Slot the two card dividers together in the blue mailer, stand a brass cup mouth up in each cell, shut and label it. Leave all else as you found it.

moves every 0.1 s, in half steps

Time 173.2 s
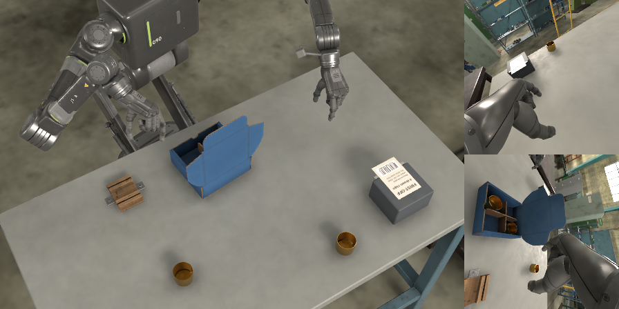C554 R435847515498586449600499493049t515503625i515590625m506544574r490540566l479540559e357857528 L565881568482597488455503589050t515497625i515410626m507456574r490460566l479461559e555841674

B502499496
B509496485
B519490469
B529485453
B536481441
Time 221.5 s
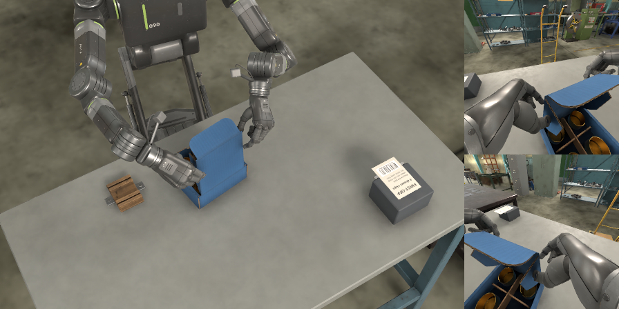C554 R469861496541581543575498434016t514524625i515567625m507543574r490540566l478540559e393841556 L501862522450581470452503588016t515475624i515433625m506456574r490459566l479461559e531875616

R492506531482468495500 L475506516491530486500t503500500
R481514538479480492500 L467514526485520483500t503499500
R473520541479490488500t502502500 L462520532483512483500
R469530546477494482500 L460528538479506481500t502499500
R466536549474496477500t502502500e398584525 L460536542474502479500t502499501
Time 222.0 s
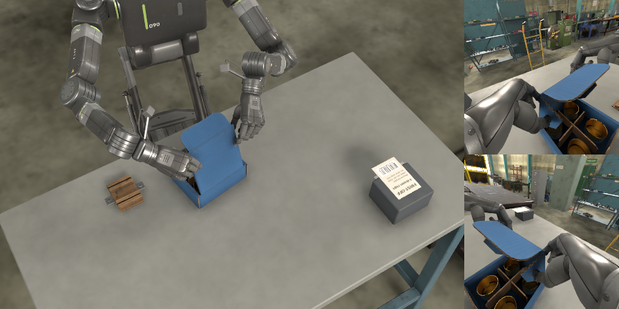C554 R465865505541585534584480450015t515525624i515567625m507543574r490540566l478540559e379854557 L494866529458585468470521593016t516475624i515433625m506456574r490459566l479461559e533882622

R465544551473498477500 L463546546472500478500t500496500i500503500
R467552547473500477500 L466554543470500478500t500489498i501509498m500500497r500500498l500500498
R476546536477502481500 L473546532475500482500t501484495i502514496r500500497l501500497
R489524517489500489500t502502500 L487526516t502489497i501509498m500500497r500500497
R499506504497500497500 Lt503494499i500506499m500500497r500500497l501499498
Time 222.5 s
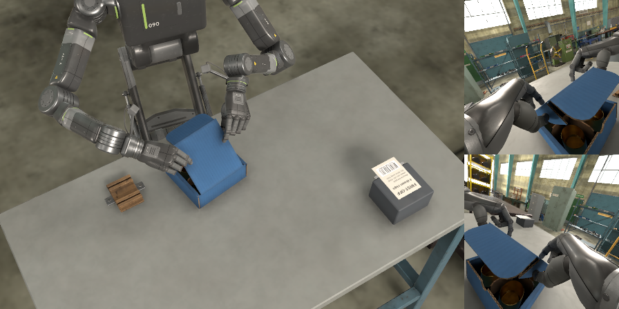C554 R458876514555582517579456456016t515525625i515568625m507544574r490540566l478540559e360872566 L487876537471582450476544586009t514470623i516436624m506456571r490459563l479461557e532894635

Rt502503500 Lt503497500i500503500m500500497r500500497l501500498
Lt503499500i500502500m500500497l500500498
Rt502504499 Li499500500m500500497r500499498l500500498
R501496503i499499500 Lt502500500i499499500m500500499r500499499l500499499
Lt502500500m500500501r500499501l500500501
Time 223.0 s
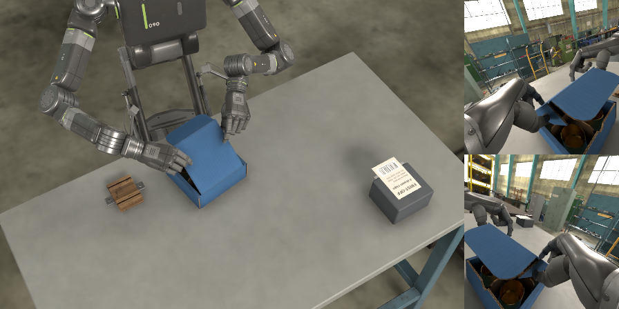C554 R458876513555582517579456457015t515525625i515568625m507543574r490540566l478540559e360872566 L487876537471581450476545586010t514471624i515435625m507456567r490459560l479460554e532894635

Rt501504499 Lt502501500i500499500m500500503r500500502l500500502
Lm500500503r500500503l500501502
Lm500500503r500501502l501501502
Rt502504499 Li500501500r500501502
Ri500498500 Lt502498500i500505499r499500500
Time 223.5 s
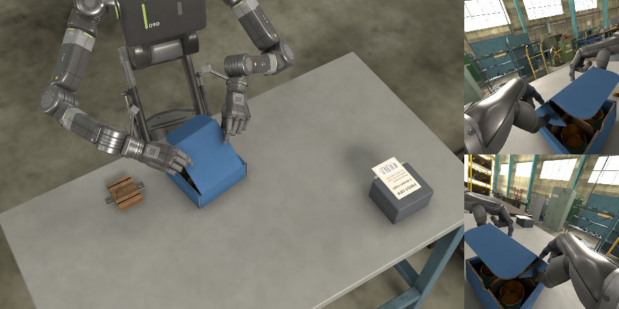C554 R458876513555582517579456457015t515526624i515568626m507543574r490540566l478540559e360872566 L487876537471582450476544586012t514471624i515434625m507456571r490460563l479461557e532894635

R500500504t502505500 L499502502498498499500t503497500i501506499m500500498r500499498l500499499
R498504506497500497500 L496508505497498497500m500500497l500499498e504502506
R495508507494494498500 L495510507498502495500t503498500i500502500r500499498e508500507
R497504501493480506500t502505499 L498508506505514493500t502499500
R499498497492468514500t502502499i501500499 L500504504513524490500i500501500
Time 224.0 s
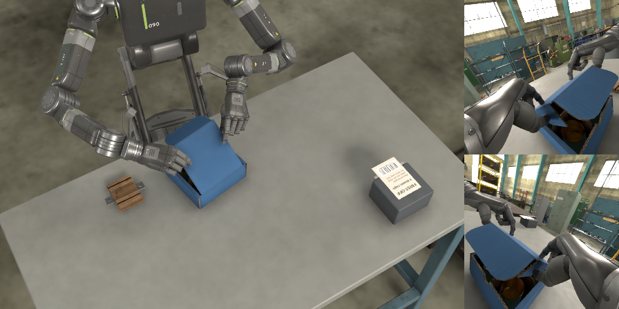C554 R457877514552583519583456466014t515527625i515568626m507543574r490540566l478540559e361872566 L487878538472583452483545588012t515472624i515434625m507456568r490458561l479460555e534893636

R499498497488464515500t502500499i501501499 L504504506514528486500t500499500i500501500r500500501
R493504502487470510500 L503508510508526486500t500499500i500501500m500500501
R489508506490482505500t501498499i500504500 L499512515502516490500t500500499i500500499
R487510510494496500500t501497499i500504500 L496514516498504495500t500500499i500501500
R487514512498506495500t501492500i500507501 L492516516494494498500t500501500i500501500
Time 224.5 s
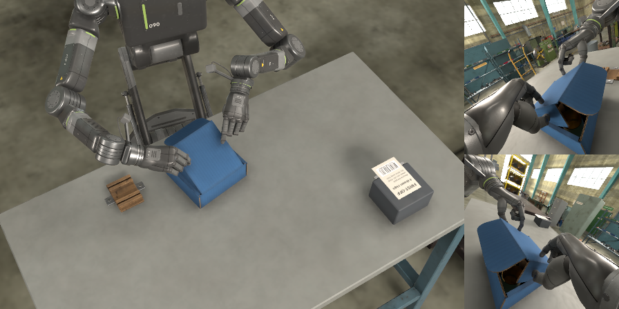C554 R455880514544587520589458484020t517523623i515572625m507543574r490540566l478540559e366869563 L487881540473587459500542591013t515472623i515432625m507456569r490458562l479460555e540888637

R486506509498510493500t499493501 L492514514493492502500t500505501i500497500
R484484498 Lt500510501i500492500m500500502r500500502l500500502
R483456494501506498500 Li500490500r500501503l500501503
R484438498506518500500 L502498501500498500500i500491500m500500504r500501503
R486436514510530502500 Ll500500502
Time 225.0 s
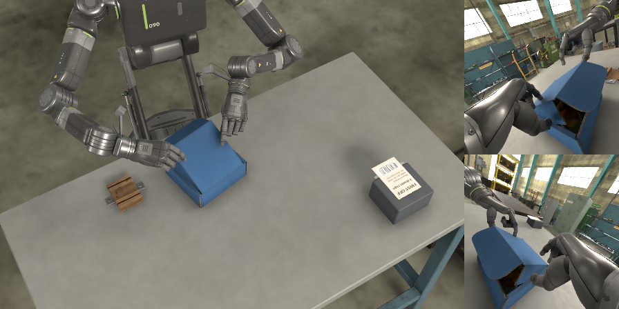C554 R451872514549586516586457472028t516517625i515576626m507543574r490540566l478540559e360869564 L486882541474586456496544589028t514481624i515420625m507457572r490459565l478461558e539891639

R490442532511534504500e443474510 Lm499500503r500500502
R495458547511534504500 Ll501500501
R506478562514534503500 Lt500501500i500501500
R518494576516534502500 Li500502500
R528514582515534499500 Li501503500
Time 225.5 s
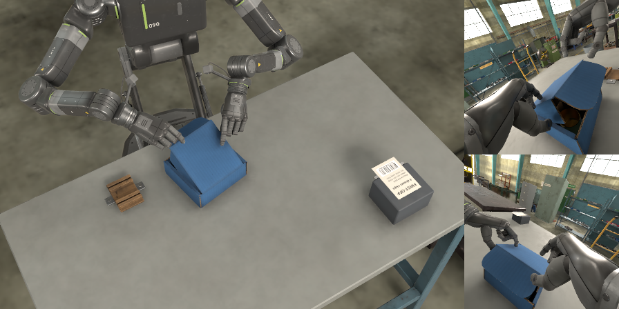C554 R452865529550586511574464443028t515517625i515576626m507543574r490540566l478540559e347864568 L486882541474586456496545589030t514482624i515419625m506457574r490459566l479461559e539891639

R534524578514532497500 Li501504500
R535522560512528496500 Lt501500500
R529514541508520497500 Li500504500
R515506521503510497500 Li500504500
Li500504500
